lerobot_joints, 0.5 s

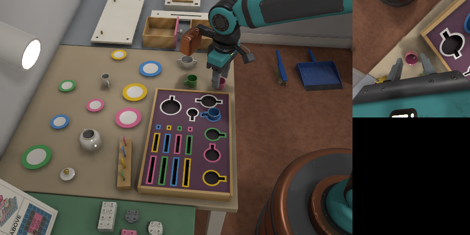R joints 28 -2 122 0 60 -1, 520 -243 36, 0 0 -100, 45 89 0, 47. Camera 560 505 731, 8 -64 -77, -99 -12 0
{"j1.pos": 27.9, "j2.pos": -2.4, "j3.pos": 122.4, "j4.pos": 0.0, "j5.pos": 60.0, "j6.pos": -1.0, "grip.pos": 42}

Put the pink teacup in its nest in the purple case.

{"j1.pos": 27.9, "j2.pos": -2.2, "j3.pos": 122.8, "j4.pos": 0.0, "j5.pos": 59.4, "j6.pos": -0.5, "grip.pos": 23}
